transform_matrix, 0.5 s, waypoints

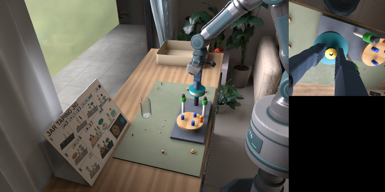R 407 -223 155, 6 11 -99, 38 92 13, 27. Base. Camera 677 840 856, 1 -82 -57, -100 4 -8
matrix: -0.925 0.377 0.057 0.407 0.381 0.918 0.114 -0.223 -0.009 0.127 -0.992 0.155; gripper: 0.027
base: 0.000 0.000 0.000

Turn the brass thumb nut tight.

matrix: -0.057 0.989 0.136 0.413 0.998 0.057 0.002 -0.233 -0.006 0.136 -0.991 0.155; gripper: 0.015
